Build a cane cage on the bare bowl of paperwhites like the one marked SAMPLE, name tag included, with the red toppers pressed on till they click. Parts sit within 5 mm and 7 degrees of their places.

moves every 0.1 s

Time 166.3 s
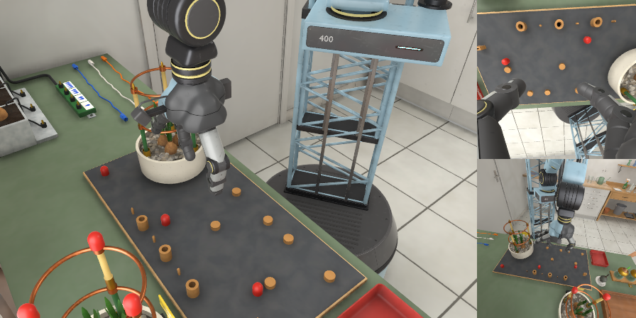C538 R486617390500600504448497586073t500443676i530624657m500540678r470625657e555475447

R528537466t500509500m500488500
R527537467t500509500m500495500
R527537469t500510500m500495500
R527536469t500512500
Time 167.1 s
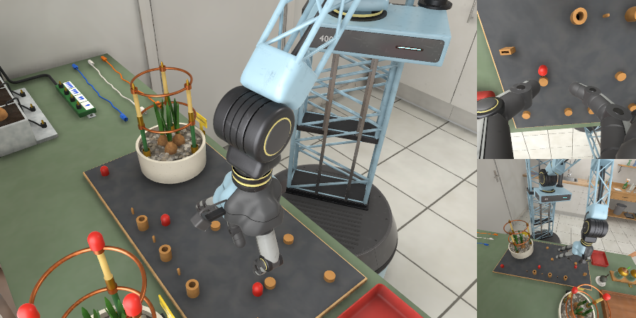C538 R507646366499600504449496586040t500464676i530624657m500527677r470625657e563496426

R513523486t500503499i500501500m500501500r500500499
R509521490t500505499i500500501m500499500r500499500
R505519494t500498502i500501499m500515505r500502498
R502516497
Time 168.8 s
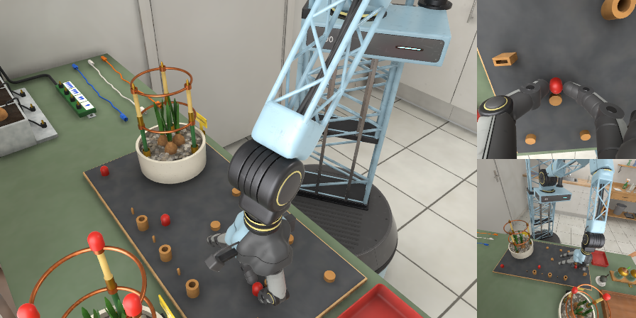C538 R510663362499600504449496586017t500478676i530624657m500519678r470625657e563509418

Rt500505500m500495500
Rt500508497i500499501m500487495r500498502
R500499501t500523489i500494505m500464480r500493506
R500494501500499500500t500537478i500493506m500446461
R499486501500498500500t500540475i500493506m500443456r500492506
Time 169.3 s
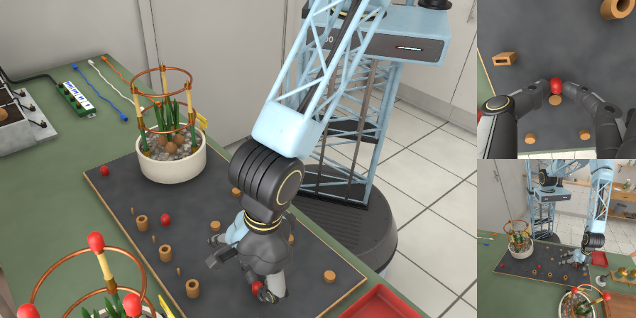C538 R510662363499600504448496585012t500481675i530620661m500517678r470620661e563508419

R497479505500496500500i500492506m500443456r500492506
R495475511501494500500i500492506m500442456r500492506
R490472521501491500500t500538477i500492506r500492505
R486471530500488500500i500492505r500492505
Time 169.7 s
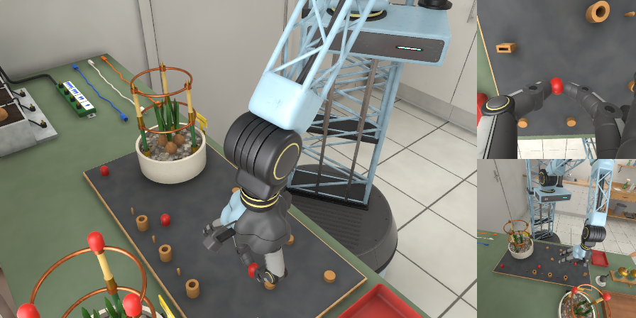C538 R508652367498600504441496580011t500482674i530612667m500517677r470611668e562500424

R483469537500486500500i500492505r500492505
R482468541500484500500i500495503r500492505
R481467541501483500500i500494503r500492505
R480467541501482500500
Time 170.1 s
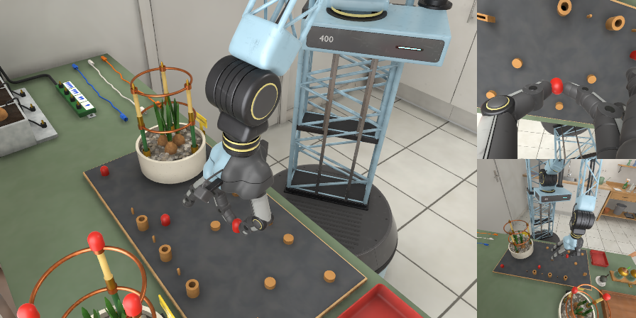C538 R500639384497600503424496565011t500482674i530604672m500517677r470602673e557484437

R481468540501482500500
R481469540501481500500i500496502m500442455r500498501
R482469540501481500500i500495502
R482470539500481500500
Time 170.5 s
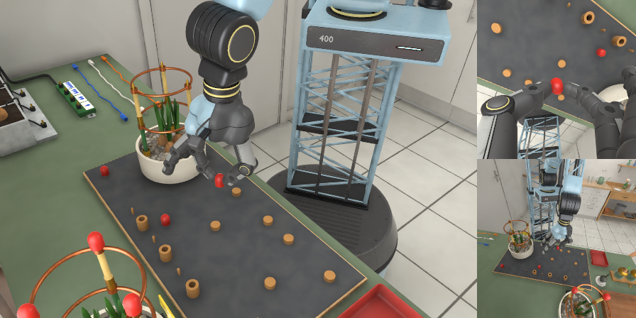C538 R492626401496600502409495541011t500482674i530598675m500517677r470598675e552471453

R482470538500481499500
R482471537501481499500
R482471537501482500500
R483471537501482500500
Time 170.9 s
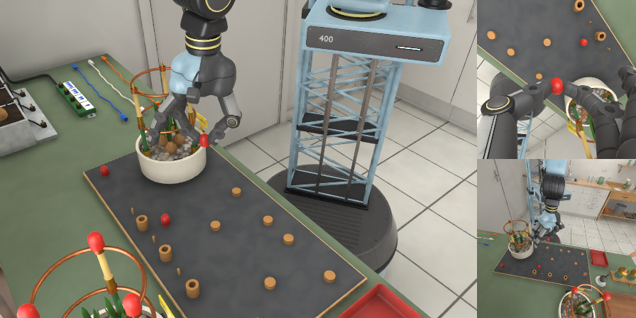C538 R484613416496600500401496514011t500482674i530595676m500517677r470598675e548461469

R483470538501481500500
R482471538500481499500
R482471538500481499500
R481472540501481500500
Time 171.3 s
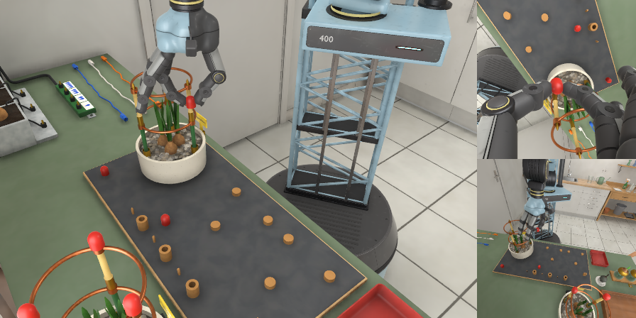C538 R476601432496600499401496486011t500482674i530595676m500517677r470598675e548454485

R480474543501481500500
R480477545500482499500
R478481546500483500500
R478485545501484500500
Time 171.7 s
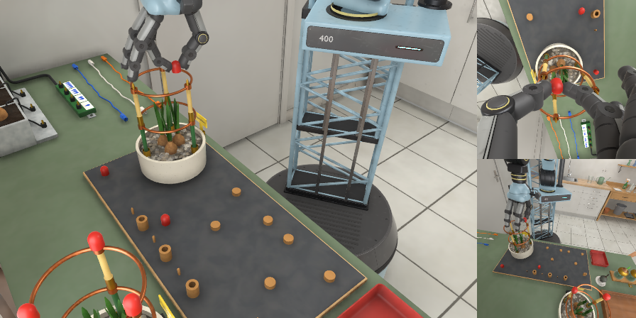C538 R468591451496600497409496460011t500482674i530595676m500517677r470598675e548450498

R480491542501485500500
R481497540501487500500
R483500536500489500500
R486502531500491500500
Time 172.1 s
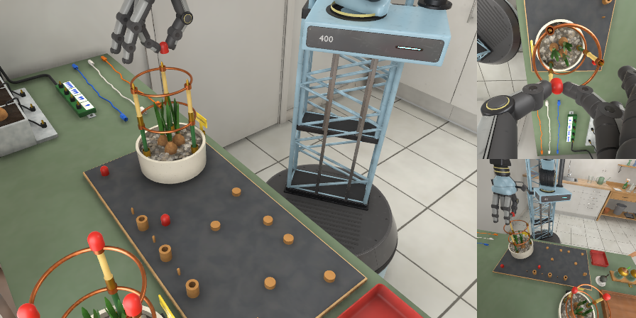C538 R459588468497600497419495442011t500482674i530595676m500517677r470598675e546449505

R489508525501493500500
R492513518501495500500
R495516509501496500500
R498514504500497500500
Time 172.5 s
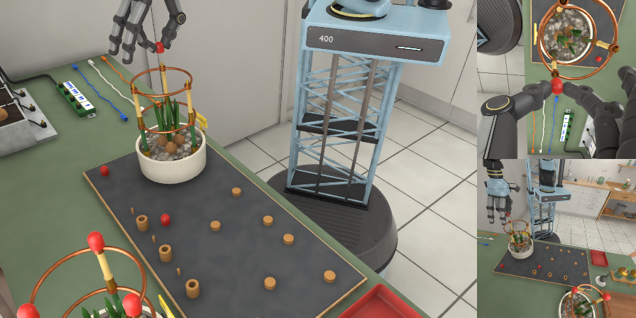C538 R455593476497600497424496435011t500482674i530595676m500517677r470598675e542450505

R501509500
R501503500t500537478i500499500r500499500
hold
hold
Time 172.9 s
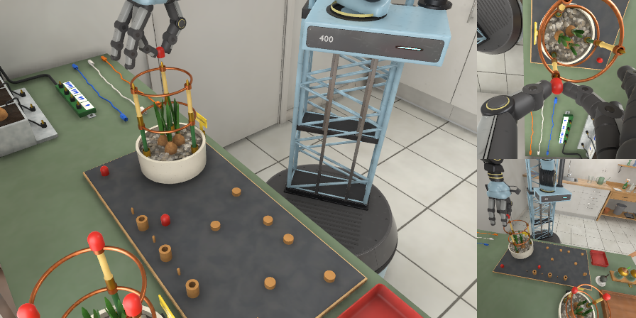C538 R455595476498600497425496434011t500482674i530594676m500517677r470597676e540451505

R501503499500500502500m500442454r500498501
R501507499499500504500
R501509499
R501510500500500501500
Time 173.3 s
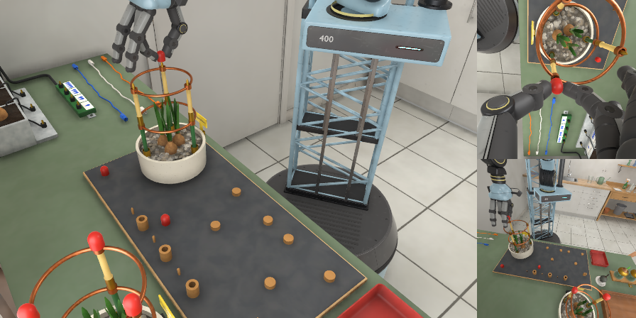C538 R456598476494600496425493434011t500482674i530594676m500517677r470595676e541451505

R501511500
R502512500
R501512500
R500512500
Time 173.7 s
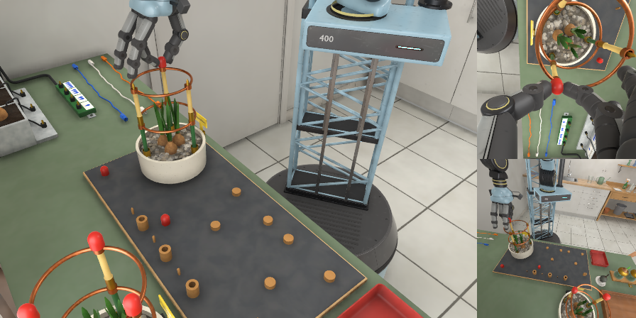C538 R456602476494600496425492434011t500483674i530594676m500517677r470595677e538452503

R501513500t500538477m500442457
R501514500
hold
R501512500
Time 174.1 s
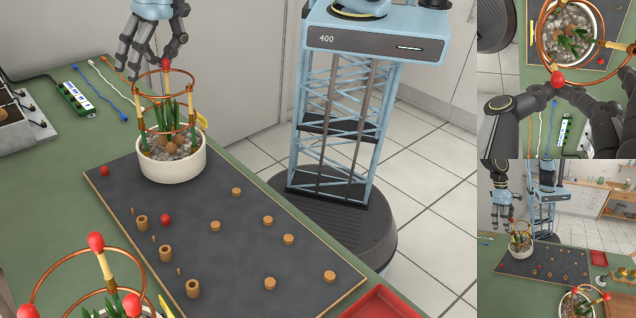C538 R456604476494600496425492435000t500491671i530594676m500504672r470595677e537452503

R500503499t500531481m500455464
R502492499t500530482
hold
Rt500526485i500498501m500460471r500498500
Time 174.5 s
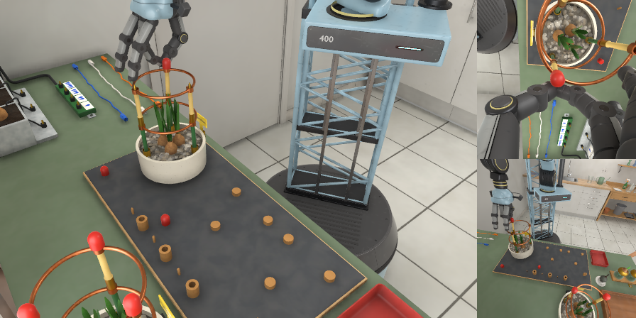C538 R456603476494600496425493434000t500490671i530595676m500505673r470595677e538452503

Rt500491505i500528483m500508506r500528482
Rt500495505i500530481m500505505r500530480
Rm500503504
R500500500t500501502m500499502
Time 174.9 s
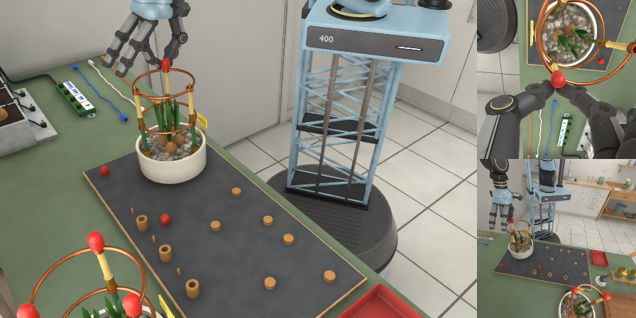C538 R456603476494600496425493434000t500485676i530622659m500509677r470622659e538452503

Rt500504501r500504497
Rt500505500
Rt500503499m500496498
Rt500517491i500496503m500473485r500497503
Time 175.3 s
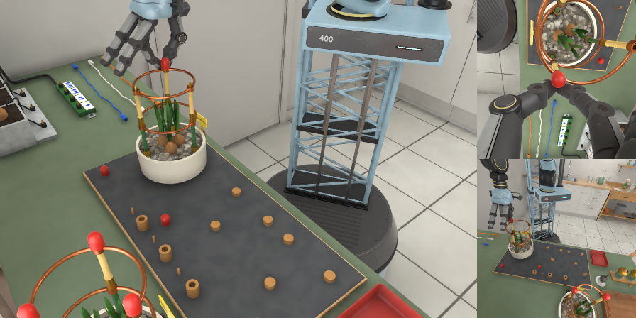C538 R456603476494600496425493434000t500488676i530624657m500508678r470625657e538452503

Rt500531481i500493506m500454466r500494506
Rt500540472i500492506m500444451r500491508
Ri500492506r500491507
Rt500538474i500492506r500492506
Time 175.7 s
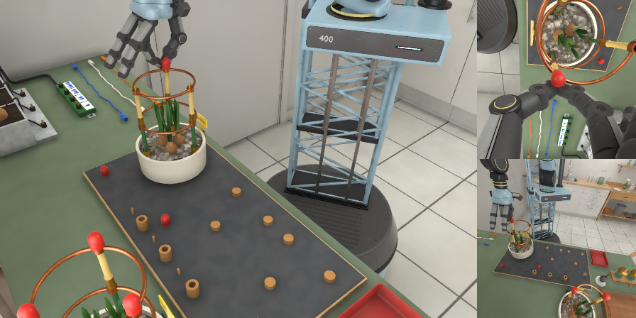C538 R456603476494600496425493434000t500490674i530615664m500506677r470616664e538452503

R500499500t500535476i500495504m500448456
R499497501t500518488i500502499m500469478r500502498
R499495502t500491499i500510493m500505497r500509493
R499494501t500478501i500512490m500524501r500512490
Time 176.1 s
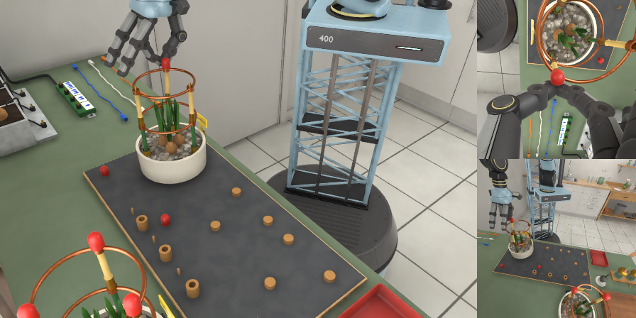C538 R456602476494600496425493434000t500488673i530619662m500506675r470618663e538452503

R500494500t500478503m500526503
R500495499
R501497499t500491501i500505496
R501499499i500505496
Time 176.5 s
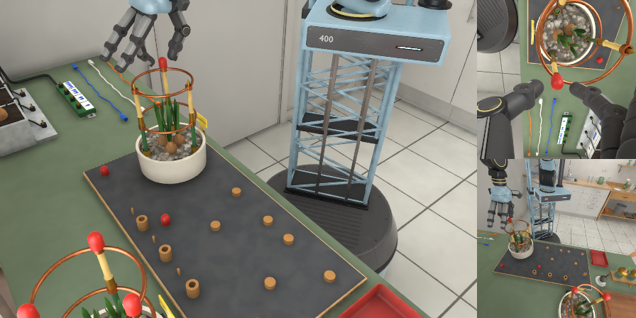C538 R456600476494600496425493434038t500468676i530621661m500530678r470625657e539451504

R501500499
Ri500503497
hold
hold
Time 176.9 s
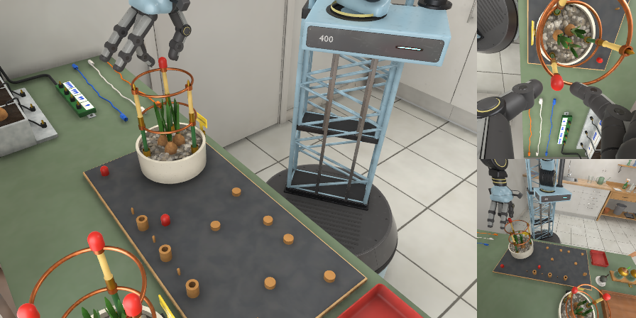C538 R456600476494600496425493434040t500467676i530624657m500530678r470625657e540451504

R500501498501500499500t500503500m500497500
R500503496501500498500t500505500m500495500
Rm500495500
R500501499500500499500t500505500m500495500
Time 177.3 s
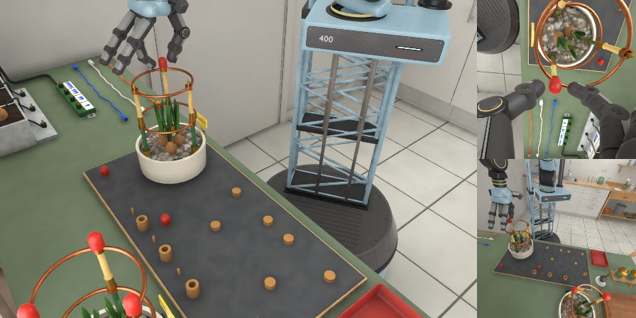C538 R456601475496600497425495434031t500471676i530625657m500526678r470625657e538452503

Rt500505500m500495500
Rt500505500m500495500
Rt500505500m500495500
Rt500505500m500495500
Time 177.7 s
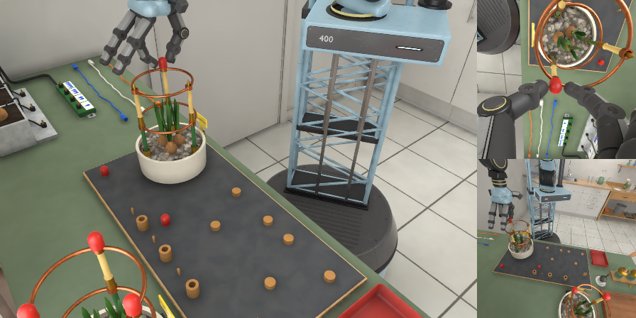C538 R456601475496600497425495434020t500477676i530625657m500521678r470625657e538452503

Rt500505500m500495500
Rt500505500m500495500
Rt500503499i500499501m500494498r500499501
R500498500t500510496i500494505m500483493r500494505
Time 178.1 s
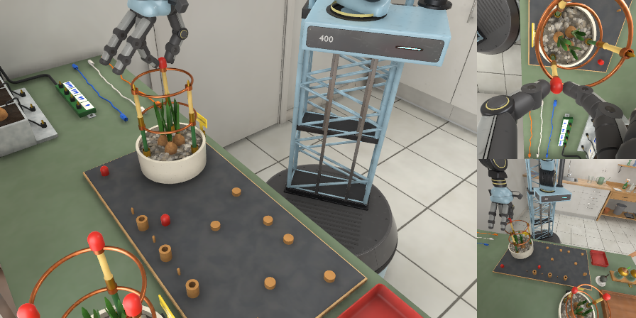C538 R456601475496600497425495434016t500479676i530624657m500518679r470624657e538452503

R500496500t500516493i500493506m500473487r500493506
R500496500t500518492i500492506m500472486r500492506
Rt500518492i500492506m500471486r500492506
Ri500492506m500472487r500492506
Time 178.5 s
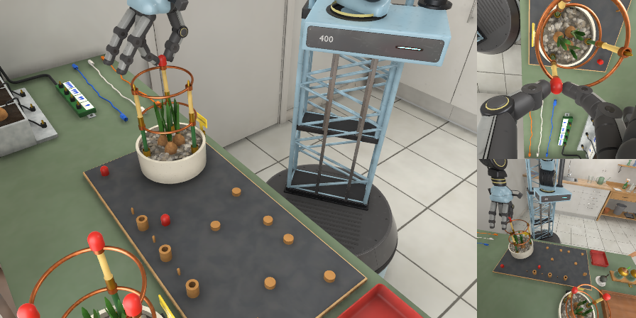C538 R456600475496600497425495434013t500480675i530615665m500517678r470615664e539452503

Ri500492505r500492505
R500500501t500513495i500495503m500478491r500495503
R500503502499500501500t500505499i500501499m500492498r500501499
R500506504498500501500t500499500i500506496m500500501r500506496
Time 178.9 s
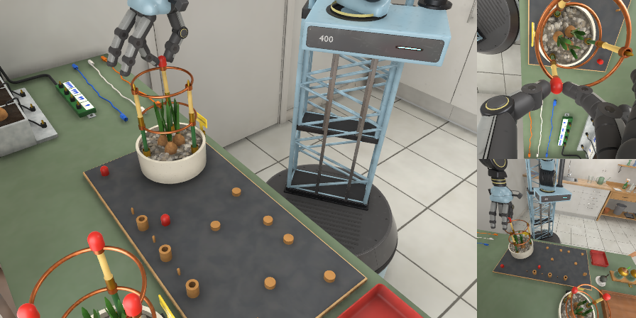C538 R456601475495600496425494434014t500480676i530610668m500518678r470610667e539452503

Rm500500499
Rt500499499m500500499
Rt500499500m500500499
Rt500497500m500502500
Rt500492500i500503498m500508500r500503498
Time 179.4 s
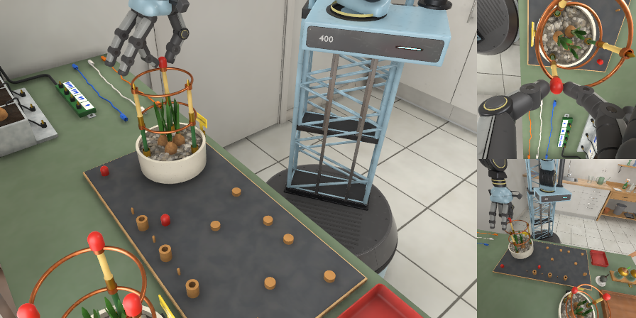C538 R456601476495600495425493435018t500478675i530614665m500520678r470615664e538452504

Rt500488500i500507495m500512499r500506495
Rt500492500i500508494m500509500r500508494
Ri500507495m500504500
R500499500r500505497
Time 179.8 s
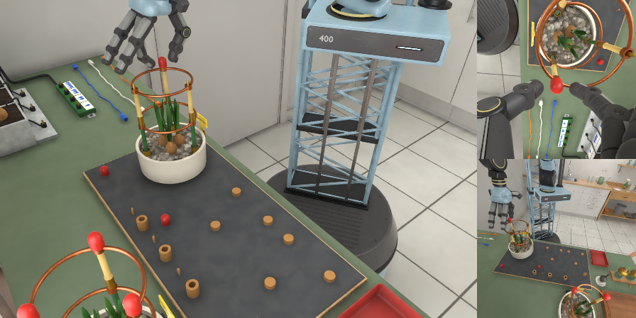C538 R456601476495600495425493434037t500468675i530622659m500530678r470622659e538452504

R500491500i500502498
R499481500i500501499r500501499
R496472498500497500500i500503497
R492471495500492500500
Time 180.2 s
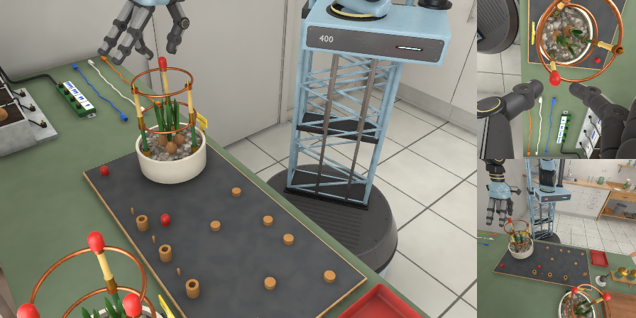C538 R455594475495600495426493433037t500468675i530622659m500529678r470622659e542450506

R482482489500487500500r500503497
R475496484500483500500r500504496
R472508482500481499500
R474512483500481499500
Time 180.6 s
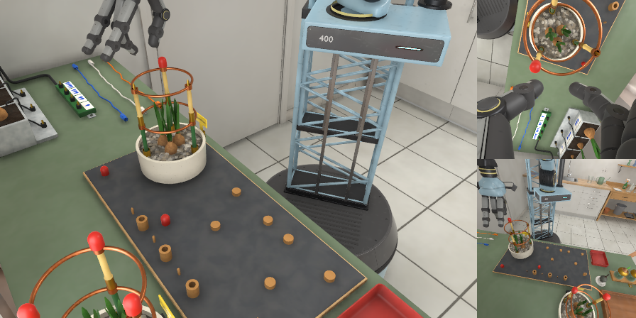C538 R446591469497600494443493418037t500468675i530622659m500529678r470622660e536453504

R477512486500481500500
R478511486500481501500r500503497
R478511487500481501500
R479512487500481500500
